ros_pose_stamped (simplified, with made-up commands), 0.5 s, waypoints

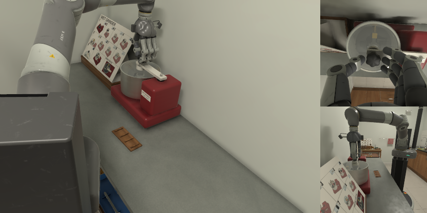R 677 -302 269, 0 0 -100, -89 -45 0, 47, tips 0 -36 176, 30 34 178, 0 34 178, -30 34 178. Base. Camera -336 -137 691, 79 -23 -57, -20 -97 12
pose: {position: {x: 0.6774, y: -0.3020, z: 0.2685}, orientation: {x: -0.851, y: 0.525, z: 0.001, w: 0.001}}
gripper: {position: 0.0471}
thumb: {thumb_x: 0.0000, thumb_y: -0.0363, thumb_z: 0.1756}
index: {index_x: 0.0303, index_y: 0.0336, index_z: 0.1781}
middle: {middle_x: 0.0000, middle_y: 0.0340, middle_z: 0.1779}
ring: {ring_x: -0.0303, ring_y: 0.0336, ring_z: 0.1779}
base: {forward: 0.0000, left: 0.0000, turn_left: 0.000}

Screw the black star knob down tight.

pose: {position: {x: 0.6775, y: -0.3026, z: 0.2686}, orientation: {x: -1.000, y: 0.001, z: 0.002, w: 0.001}}
gripper: {position: 0.0465}
thumb: {thumb_x: 0.0000, thumb_y: -0.0359, thumb_z: 0.1755}
index: {index_x: 0.0303, index_y: 0.0340, index_z: 0.1781}
middle: {middle_x: 0.0000, middle_y: 0.0347, middle_z: 0.1777}
ring: {ring_x: -0.0303, ring_y: 0.0331, ring_z: 0.1774}
